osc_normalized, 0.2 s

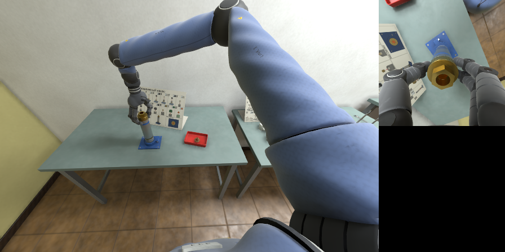R 808 74 225, 0 0 -100, -64 77 0, 48, tips 0 -36 176, 15 35 178, -15 35 178. Base. Head -16 41. Camera 140 -26 705, 72 -21 -66, -28 -96 0

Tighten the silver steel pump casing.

[-0.002, 0.001, 0.001, 0.005, -0.003, -0.593, 0.56, 0.000, 0.000, 0.000, 0.000, 0.000, 0.000, 0.000, 0.000, 0.000, 0.000, 0.000, 0.000, 0.000, 0.000]
